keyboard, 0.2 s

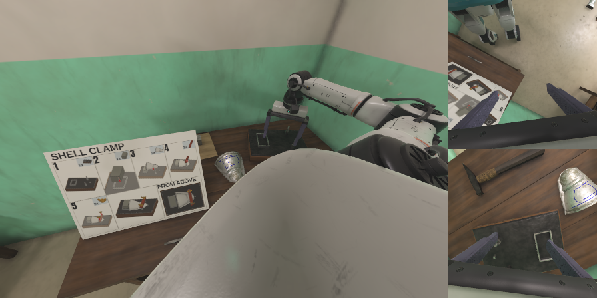R 261 448 536, 0 100 0, -91 0 41, 128. L -425 253 8, 0 100 0, -62 0 -79, 128. Base. Head -52 44. Camera 560, 0 70 72, 100 0 0

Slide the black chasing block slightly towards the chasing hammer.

R> a1 f23
